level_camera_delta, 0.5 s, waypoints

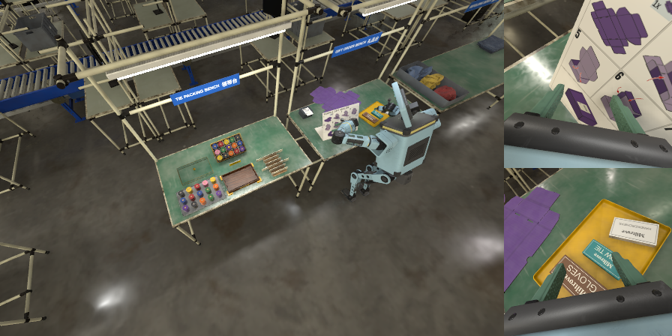R 1325 1618 1697, 6 73 68, 100 0 -8, 80. L 789 1613 1441, -58 72 38, 53 -1 84, 80. Base. Camera 2548, -3 85 52, 100 4 0

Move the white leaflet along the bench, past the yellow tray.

R500500500 L500501500500500500501 B505499501
